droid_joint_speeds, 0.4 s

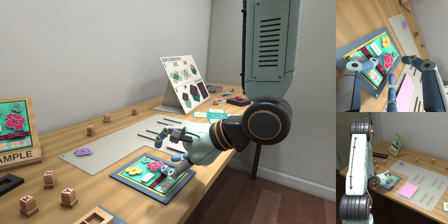R joints -24 44 135 33 -61 60, 469 105 49, 81 -13 -57, 15 -90 41, 51, tips 0 -33 147, 29 17 147, -29 17 147. Torso joints 286. Base. Camera 288 511 308, 38 -87 -31, -91 -41 2

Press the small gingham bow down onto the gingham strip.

[0.17, 0.04, 0.08, -0.21, -0.11, 0.07, 0.64, 0.000, 0.000, 0.000, 0.000, 0.000, 0.000, 0.000, 0.000, 0.000, 0.000, 0.000, 0.000, 0.000]
